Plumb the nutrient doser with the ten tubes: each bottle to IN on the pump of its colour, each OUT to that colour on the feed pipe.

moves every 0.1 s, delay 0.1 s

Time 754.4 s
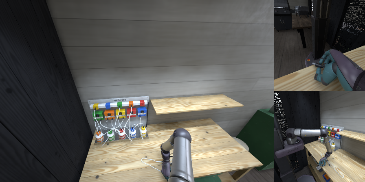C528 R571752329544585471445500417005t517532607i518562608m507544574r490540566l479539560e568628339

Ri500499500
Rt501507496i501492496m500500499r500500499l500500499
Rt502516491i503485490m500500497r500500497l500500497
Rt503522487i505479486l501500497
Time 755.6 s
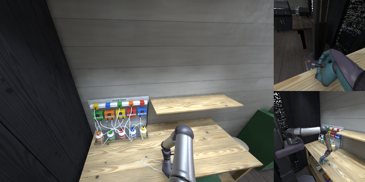C528 R572742329544585471445500417001t517534606i520557608m507544566r490540559l479540554e569618338

Rm500501498l500501498
hold
Rr499501499l500501499
R497488503500501500500t502514492i503487491
R491468510501502499500t502515492i503486491r499502499
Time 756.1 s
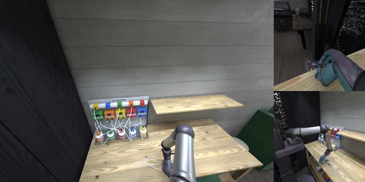C528 R572740329544585471445500417002t517534606i519557608m507545563r490541557l478541551e569617338

R487451517502507498500t502516491i503485491
R485443520503513498500
R485442521503520497500
R485443521503523497500t503520489i504482488
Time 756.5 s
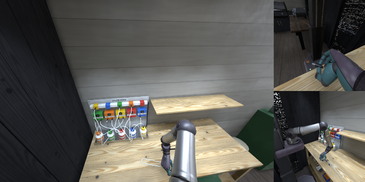C528 R568727334544585470439503421001t517534606i519557608m507545563r490543556l478542551e568606337

R485443521503524497500t503523486i504479485
R485443522503524497500t504525483i505477482
R485444522502524497500t504528480i506474479
R485444523502524497500t505530477i507472476
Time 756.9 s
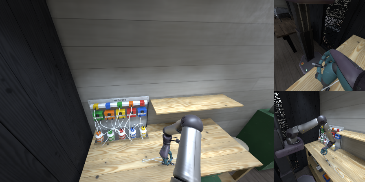C528 R563708341537585462421508440001t517535606i519557608m507545563r490543556l478542551e570591331

R484445523502525497500t505531475i507471474
R484445524502525496500
R483445523501524496500t505530476
R483445524501524496500
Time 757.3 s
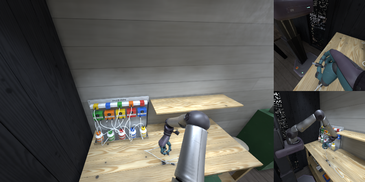C528 R557690349529584455407513465000t518537606i518558608m507545563r490543556l478542551e569580326

R483446524500524497500t504526480i507472477m500501499l500500499
R484446524500524497500t504522484i506474481m500501498r500501499
R484446524500524496500t503518487i505477484m500501497r500501498l500501498
R484445523500524496500t503516489i505479486m500500499
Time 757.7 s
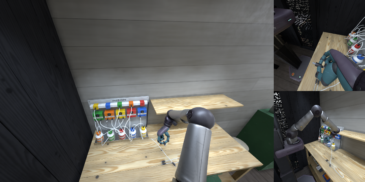C528 R551671357519584448402517492000t518537606i518558608m507545562r490543556l478542551e566571320

R483445523500524496500t502520487i505477484r500501500l501500500
R483445523499525496500t503524483i506476481m500500501r500500501
R482446524499525496500t503527480i506474478m500500501
R481447523499524496500t504529477i507472475
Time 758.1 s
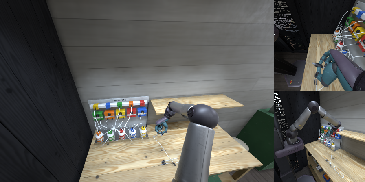C528 R545653365508583445404522519001t518535606i518557608m507546561r490544555l478542550e563563315

R477448521499524497500t505530476i508471474l500500501
R472450519498524497500t504530476
R465454515498524497500t503527480i507473477
R458459511498524497500t502522485i506475481m500500499r500501498l500501499
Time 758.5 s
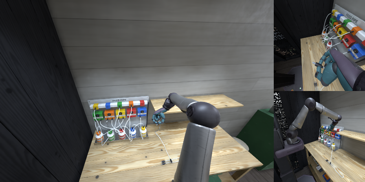C528 R537636373495582443415526545000t519537606i518558608m507546562r490543555l478542551e557557310

R452467506498524497500t502518488i505478485m500501498l500501498
R447475500497524497500t501515491i504481488
R443484495497524497500t502519488i505479485m499500500r499500500l500499500
R441491491497525497500m500499501r500500501
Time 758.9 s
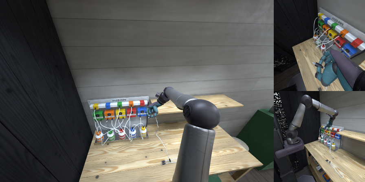C528 R519623376481580444434532568001t518536606i518557608m507546560r490544554l477543549e547548302

R441496488497525498500t502515491i504483489l501499501
R441499487497525498500t502515492
R442501486497524498500m500500501l501500501
R442502486497524498500t501515492
